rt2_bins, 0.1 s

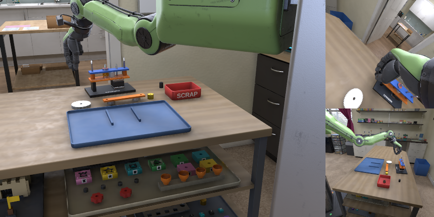R 713 -316 984, 0 0 -100, 93 -38 0, 6, tips 15 36 124, 24 57 125, 6 57 125, -10 41 58. Base. Camera -135 445 1245, 51 -78 -36, -84 -54 -1

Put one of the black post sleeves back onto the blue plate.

0 127 113 135 128 128 120 255 128 128 128 128 127 127 128 128 128 128 128 128 128 128 128
